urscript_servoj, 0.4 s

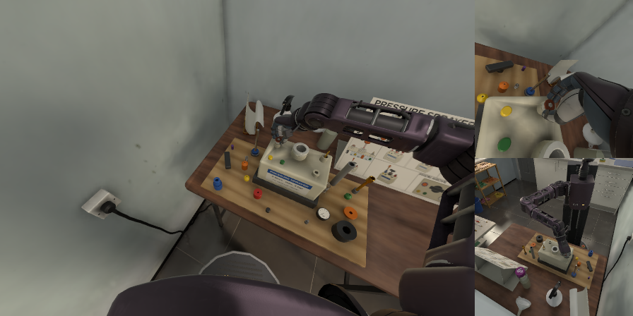R joints 91 45 -98 107 66 -52 39, 532 -86 191, -1 0 -100, 85 52 0, 22, tips 13 20 105, 20 55 106, 5 55 105, -8 36 47, -18 35 43. Torso joints 643. Base. Camera 124 7 606, 59 8 -80, 12 -99 0
servoj([1.5884, 0.7854, -1.7164, 1.8632, 1.1532, -0.9041, 0.6882])
rq_move(186)
set_thumb([0.013, 0.020, 0.105])
set_index([0.020, 0.055, 0.106])
set_middle([0.005, 0.055, 0.105])
set_ring([-0.008, 0.036, 0.047])
set_little([-0.018, 0.035, 0.043])
set_torso([0.643])
set_base([0.000, 0.000, 0.0000])

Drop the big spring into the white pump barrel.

servoj([1.6763, 0.8511, -1.7168, 1.9502, 1.1580, -0.9897, 0.8087])
rq_move(132)
set_thumb([0.013, 0.014, 0.105])
set_index([0.021, 0.066, 0.106])
set_middle([0.005, 0.065, 0.106])
set_ring([-0.008, 0.034, 0.051])
set_little([-0.018, 0.034, 0.048])
set_torso([0.642])
set_base([0.000, 0.000, -0.0001])
